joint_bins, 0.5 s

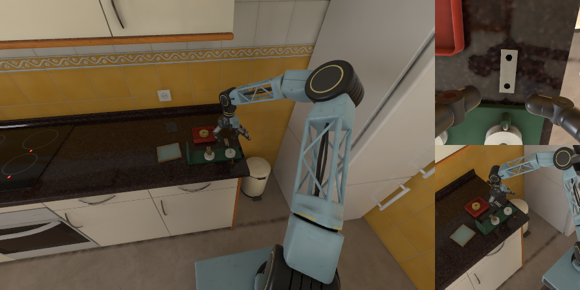R joints 34 53 53 92 132 -58 -56, 793 -1 49, 3 0 -100, 0 -100 0, 48, tips 0 -42 168, 30 125 157, 0 29 160, -30 124 157. Torso joints 508. Camera 21 189 764, 71 -12 -70, -17 -99 0

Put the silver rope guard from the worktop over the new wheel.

125 135 125 122 127 125 127 59 128 129 128 128 128 128 128 125 127 128 128 128 128
